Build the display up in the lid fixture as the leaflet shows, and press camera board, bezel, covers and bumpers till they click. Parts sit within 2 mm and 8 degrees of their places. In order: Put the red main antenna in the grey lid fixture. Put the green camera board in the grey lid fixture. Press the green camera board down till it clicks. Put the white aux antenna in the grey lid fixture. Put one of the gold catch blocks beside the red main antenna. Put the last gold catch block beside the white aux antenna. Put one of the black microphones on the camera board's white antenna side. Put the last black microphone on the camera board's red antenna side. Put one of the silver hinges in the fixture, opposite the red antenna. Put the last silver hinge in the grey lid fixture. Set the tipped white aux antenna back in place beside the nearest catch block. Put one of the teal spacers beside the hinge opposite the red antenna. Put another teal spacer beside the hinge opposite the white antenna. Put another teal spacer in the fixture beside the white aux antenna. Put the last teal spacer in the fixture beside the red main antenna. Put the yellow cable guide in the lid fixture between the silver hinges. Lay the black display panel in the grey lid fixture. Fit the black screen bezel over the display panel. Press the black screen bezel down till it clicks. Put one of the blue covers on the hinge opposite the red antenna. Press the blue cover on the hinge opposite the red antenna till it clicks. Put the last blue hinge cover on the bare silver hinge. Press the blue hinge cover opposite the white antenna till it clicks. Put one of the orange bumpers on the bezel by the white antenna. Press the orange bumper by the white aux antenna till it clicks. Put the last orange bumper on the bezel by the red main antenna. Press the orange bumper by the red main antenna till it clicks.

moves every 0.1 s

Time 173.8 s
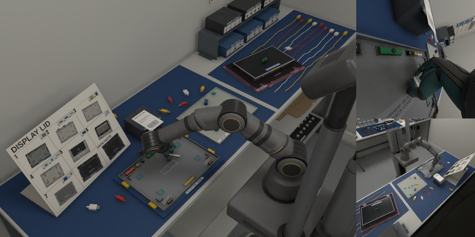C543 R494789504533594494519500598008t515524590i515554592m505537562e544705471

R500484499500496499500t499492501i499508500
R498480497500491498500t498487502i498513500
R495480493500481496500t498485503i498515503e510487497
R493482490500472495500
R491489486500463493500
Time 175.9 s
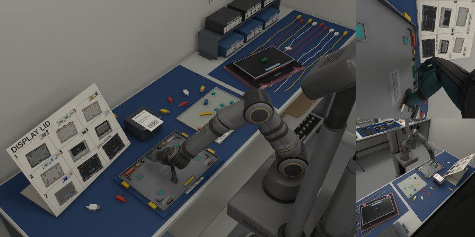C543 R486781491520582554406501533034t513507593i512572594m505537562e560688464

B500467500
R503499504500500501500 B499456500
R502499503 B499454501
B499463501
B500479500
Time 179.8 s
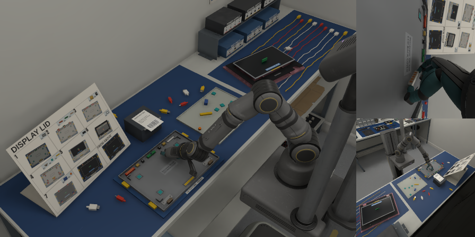C543 R497789504512580559402500520025t513513591i513566591m505537562e570691479

hold
Rt501506499i501494499m500500497
Rm500500497
hold
Rt500506499m500500497
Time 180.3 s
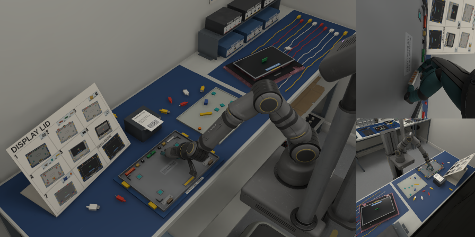C543 R497789504512580559402500520024t514514590i513566591m505537557e570691479

hold
hold
R501496501m500500498
R501493501498500500500
R501493502492501502500
R500495502484501503500m500501499
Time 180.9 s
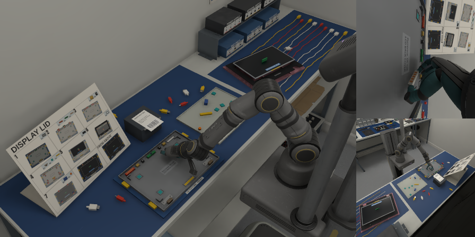C543 R497788504512581557402500520024t513514590i513566591m505537554e571690480

R501497502476500505500
R501498502470500506500
R502498503466500507500
R501499503465500508500
R501499503466500508500
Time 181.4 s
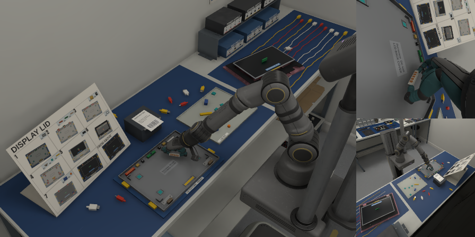C543 R498788504505598520402501521025t513514590i513566591m505538553e578686486

R500500502469500507500
R500501503469500507500
R500501502468500508500
R499499503465500509500
R499497503464500509500e544569589
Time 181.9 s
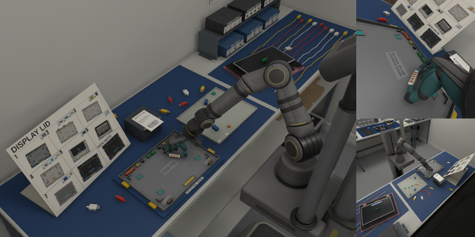C543 R497789503496597475402501520025t513514590i513566591m505538553e587695516

R499497503463500509500
R500498503464500509500
R500500502467500508500
R500501502472500507500
R500504501480500505500
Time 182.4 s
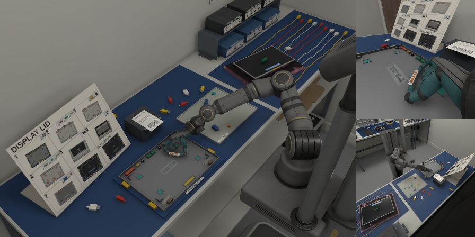C543 R497788502486573433402500520025t513514590i513566591m505538553e602729540

R500506500
R501507499t500503500i500497500
Rt501500500i500499500
Rt499499500i500501500
Rt499498500i500502500
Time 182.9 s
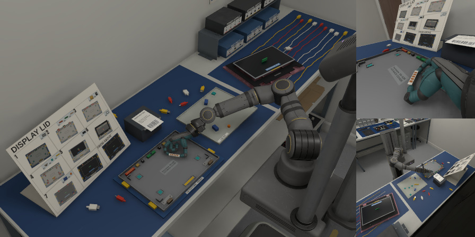C543 R497789502484566426402500521026t514513591i513567592m505538553e605737542

Rt498498500
Rt500497501i500503501
Rt501496502i500503502
Rm500499503
Rt500498501
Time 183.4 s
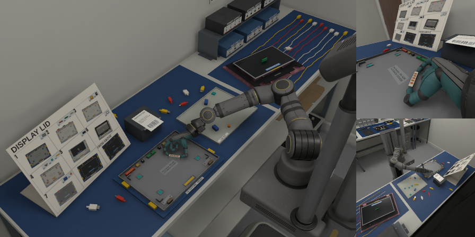C543 R497789502484566426402500520032t513509592i513570593m505538554e605737542

Ri500501501
hold
Ri499501501
Ri499502500
hold
R500497501
R499490501t501500500
R499483501t500500501
